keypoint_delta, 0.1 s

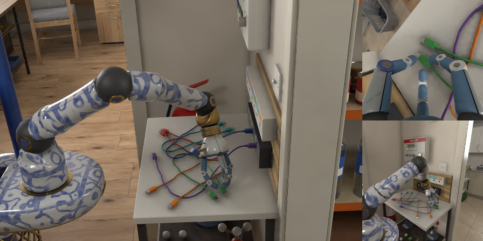R 75 871 1186, 17 87 -46, -29 49 82, 27, tips 0 -21 146, 18 11 147, -18 11 146. Base. Camera 1763, -3 48 88, 100 6 0

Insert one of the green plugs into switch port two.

R502508494502500498498503506t500500500i501500501m499500500 B500500500
